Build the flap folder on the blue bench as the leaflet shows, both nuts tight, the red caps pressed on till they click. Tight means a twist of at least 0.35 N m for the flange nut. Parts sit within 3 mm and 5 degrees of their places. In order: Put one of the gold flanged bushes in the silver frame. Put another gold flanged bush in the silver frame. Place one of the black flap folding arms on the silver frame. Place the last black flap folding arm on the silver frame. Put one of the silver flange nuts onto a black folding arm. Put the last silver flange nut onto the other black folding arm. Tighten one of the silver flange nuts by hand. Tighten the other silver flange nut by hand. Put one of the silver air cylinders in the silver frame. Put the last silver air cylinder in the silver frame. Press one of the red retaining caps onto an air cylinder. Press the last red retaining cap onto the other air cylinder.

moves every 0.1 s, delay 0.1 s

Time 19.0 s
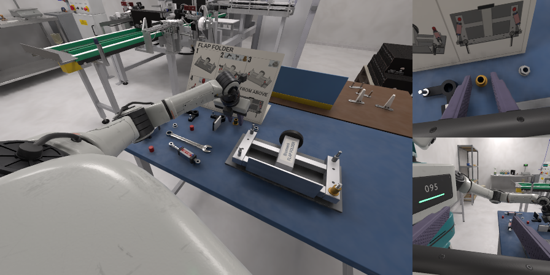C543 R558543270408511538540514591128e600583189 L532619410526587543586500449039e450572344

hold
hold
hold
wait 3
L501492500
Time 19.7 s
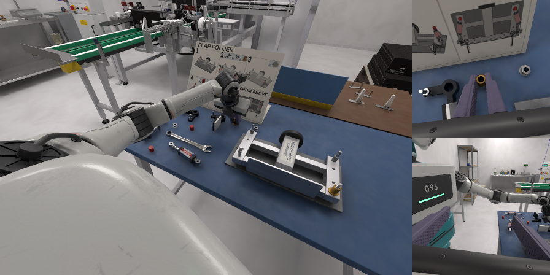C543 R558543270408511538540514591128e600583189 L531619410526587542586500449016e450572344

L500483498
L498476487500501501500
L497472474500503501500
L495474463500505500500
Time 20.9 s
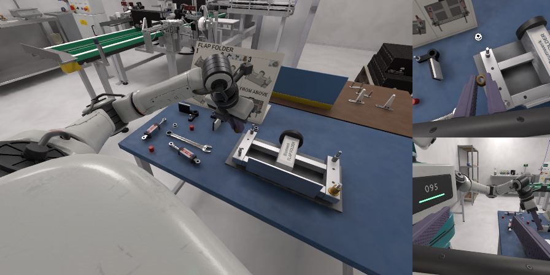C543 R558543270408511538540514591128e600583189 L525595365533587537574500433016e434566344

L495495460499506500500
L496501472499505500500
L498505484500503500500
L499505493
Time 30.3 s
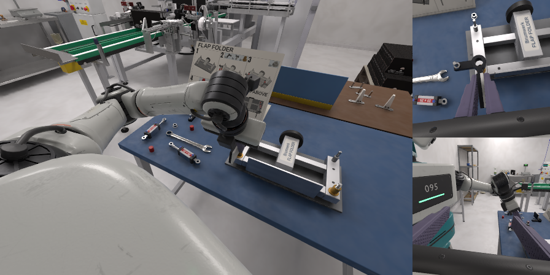C543 R558543270408511538540514591128e600583189 L522593343524587543587500451012e443560347

hold
hold
L500502500
L500505500501499500500e499497501
L500507500e498495501
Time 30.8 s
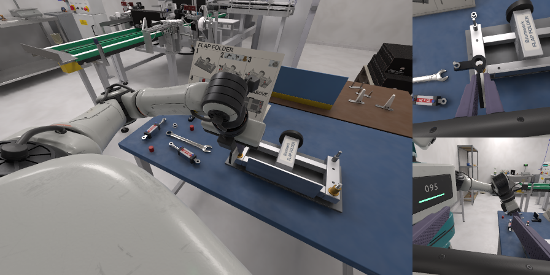C543 R558543270408511538540514591128e600583189 L522595343524587544588500452012e443560348

L500508500e497496500
L500509499
L500510499
L500508500
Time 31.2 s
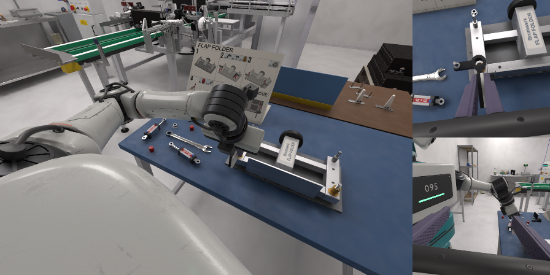C543 R558543270408511538540514591128e600583188 L522598343524586544588500452012e442559348

L500504500
L500504500
L500505500
L499506500
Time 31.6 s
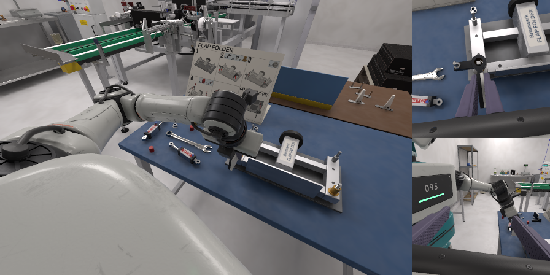C543 R558543270408511538540514591128e600583189 L522601343524586544588500452012e441561347

L500510500
L500509500
L500507500
L500504500
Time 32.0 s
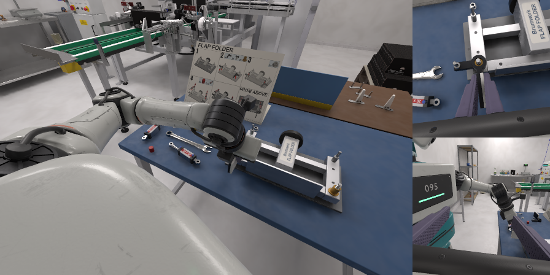C543 R558543270408511538540514591128e600583188 L522605343524586544588500452012e440562346

hold
hold
hold
L500500500500500500513
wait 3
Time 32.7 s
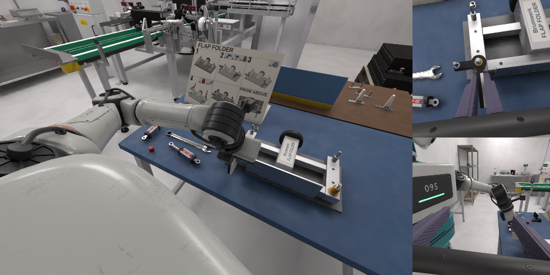C543 R558543270408511538540514591128e600583188 L522606343524587544588500452013e440562346

hold
hold
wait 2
L500493500
L500483500500500500510
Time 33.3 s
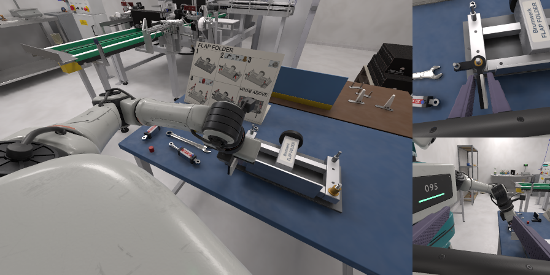C543 R558543270408511538540514591128e600583188 L522605343524587544588500452025e440562347

L498472502500501501500
L495465507499503502500e497476506
L487466518499508506500e483469504
L478472528499513509500e470472498
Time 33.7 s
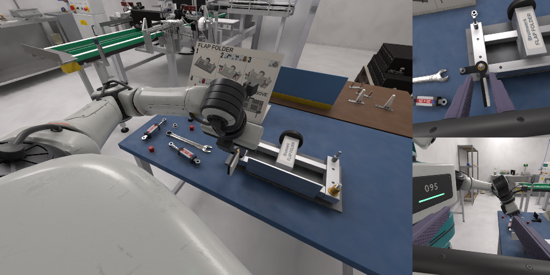C543 R558543270408511538540514591128e600583189 L520592346523587543586502449035e438552348

L473479534498517510500
L472485537498519511500
L471490538498519511500
L471492538498519511500
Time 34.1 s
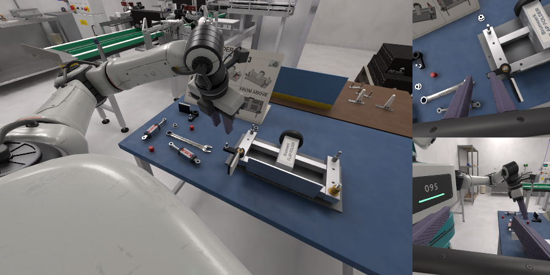C543 R558543270408511539540514591128e600583189 L508583361519592535568513428035e423545345

L470495539498520510500
L470498539498521510500
L470502539497521509500
L470505539497521509500
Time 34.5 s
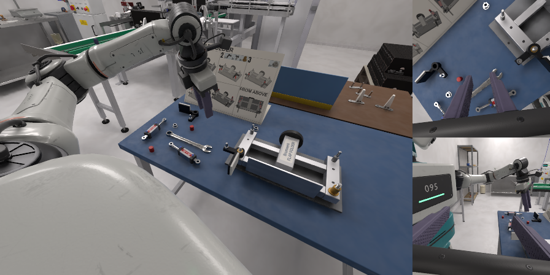C543 R558543270408511539540514591128e600583189 L495582378514596525540518410035e417543342

L470507539497521509500
L470510538497522508500
L471513537497522507500
L472516537497522507500
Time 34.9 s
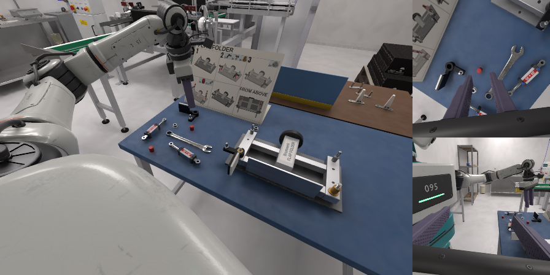C543 R558543270408511539540514591128e600583189 L481585396509598515507514401035e419543343

L473520536496523507500
L474524534495523507500
L479528526496522506500
L486529518496520505500
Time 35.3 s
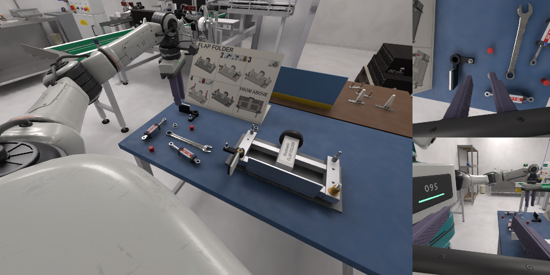C543 R558543270408511539540514591128e600583188 L470593409505600505476506403035e426545346

L492524510497515504500
L498516504499509503500
L500508501
hold
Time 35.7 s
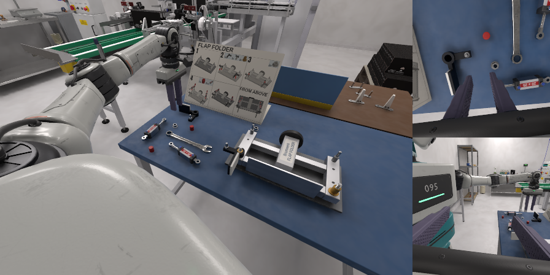C543 R558543270408511539540514591128e600583188 L466604414500600499454499411035e433547348

hold
L500500500
B501500500
B510500502
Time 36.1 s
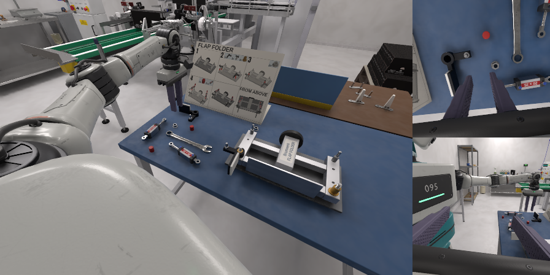C543 R558543270408511538540514591128e600583189 L466604414500600500454500411035e433547348

B524500506
B538500510
B546501512
B545501512
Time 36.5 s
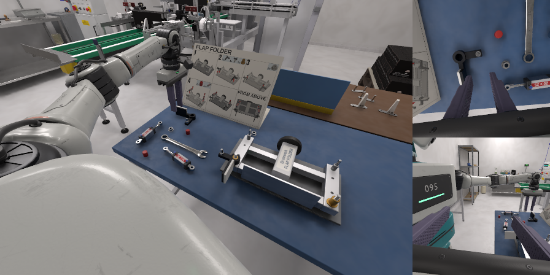C543 R558543270408511539540514591128e600583188 L466604414500600500454500411035e432547348

B534500509
B518500505
hold
hold
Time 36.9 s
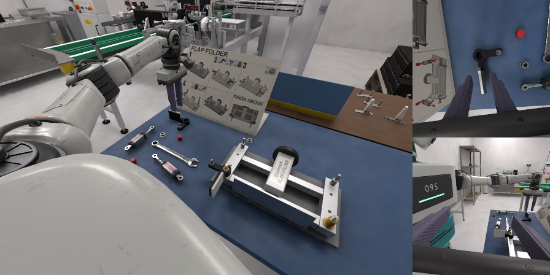C543 R558543270408511538540514591128e600583189 L466604414500600500454500411035e432547348

hold
hold
hold
hold
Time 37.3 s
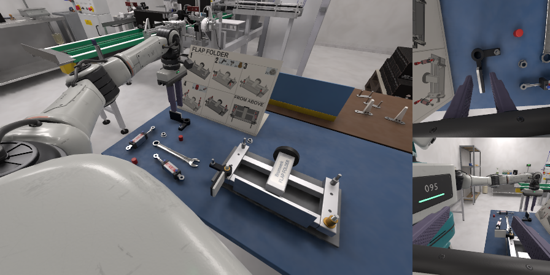C543 R558543270408511538540514591128e600583189 L466604414500600500454500411035e433547348

L500501500
L500506501
L500511501
L500517501
L500522502
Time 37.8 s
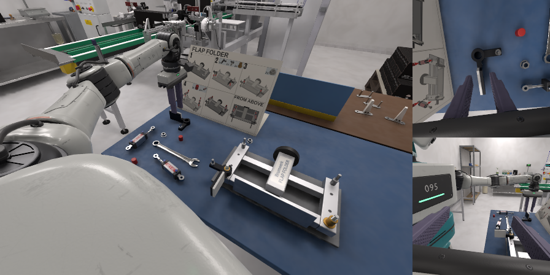C543 R558543270408511538540514591128e600583189 L466609415500600500454500411035e433549348

L500523502
L500521501
L500515500
L500510500
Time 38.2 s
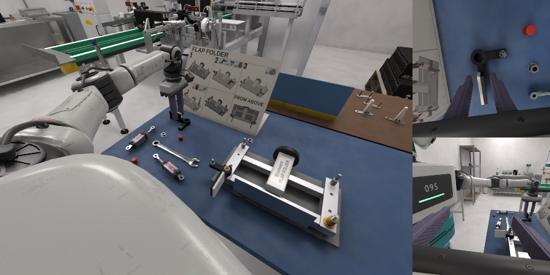C543 R558543270408511539540514591128e600583188 L466618415500600500454500411035e434551348

L500505500
hold
hold
L500500501500500500465
hold
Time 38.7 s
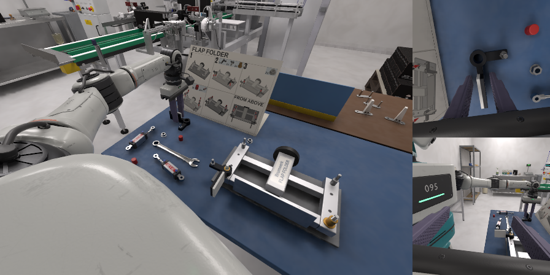C543 R558543270408511538540514591128e600583189 L466619415500600500454500411035e434552348

L500500500
hold
hold
hold
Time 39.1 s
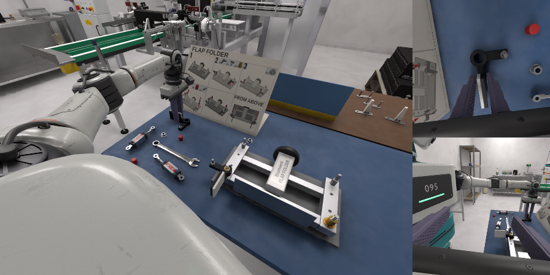C543 R558543270408511538540514591128e600583189 L466619415500600500454500411012e434552348

hold
hold
R504505497497501499500 L500491499
R510512493492502497500 L502482497
R517520488487504494500 L510475488500496500500
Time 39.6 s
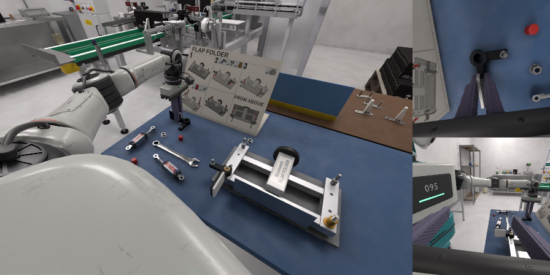C543 R559545269409514539541516590128e601582186 L466617415500600500454500411012e433551347

R523527484483506492500 L519472476500492500500
R527533481480508491500 L526474467500489500500
R530536479478509491500 L530479461499487499500
R532537478478511491500 L531483459499487499500
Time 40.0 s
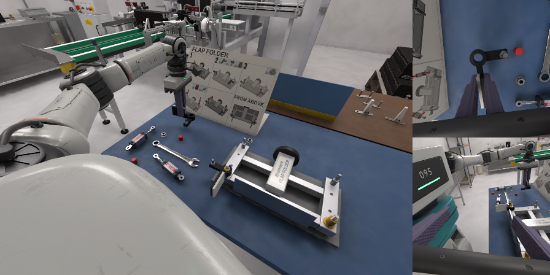C543 R570557261416535541553534578128e604575174 L475605404499600501466501406012e427549346

R532537478479513490500 L532485458499487499500
R531538478480514489500 L533486458499486500500
R531537480481515490500 L534487458498486500500
R527534483484515491500 L534488458499486500500
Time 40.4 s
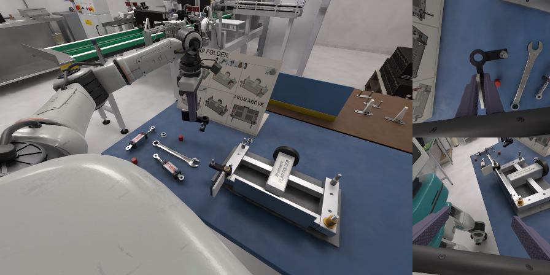C543 R584574252432560542572546552128e604568161 L490599385500600501486501401012e428549346

R522530486487514492500 L533488458499486499500
R514523490490510494500 L533489458499486499500e517499505
R507515495494506496500 L534490458499486500500e519492506
R503508499497503498500 L534491457499487500500e522489506
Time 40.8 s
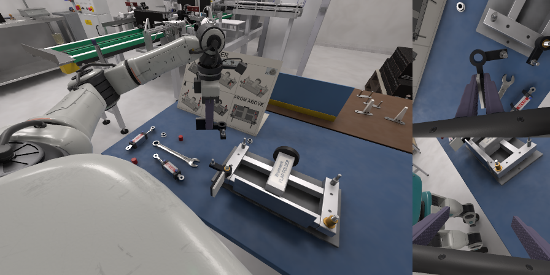C543 R592586247446574541584545529128e603564154 L504594366500600501508501400012e436548349

L533492457499486499500e526487506
L533493457499486499500e528488505
L534494458499486500500e532489504
L534495458499486500500e535485503
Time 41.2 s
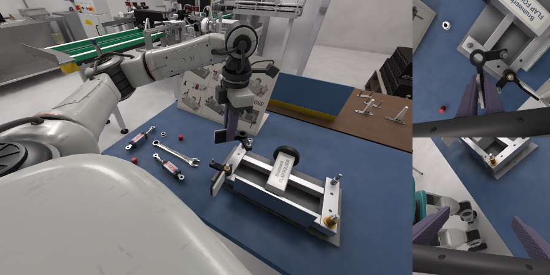C543 R593587246448575540585545527128e602564154 L519591347500600500529500404012e449543351

L533497457500486500500e536487500
L533497457500486499500e538492497
L534498457499486499500
L534499457499486499500e542493492
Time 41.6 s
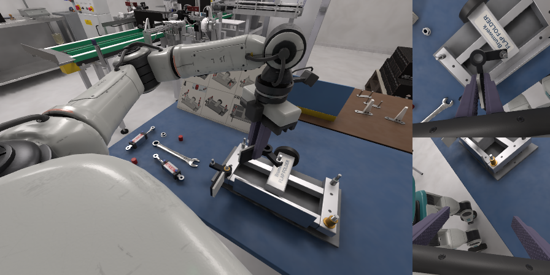C543 R593587246448575540585545527128e602564154 L534590328500600500549500413012e467539350

L534500458500487500500e542487489
L533501458500487500500e542490486
L533501457500486499500e543493482
L533502457500486499500
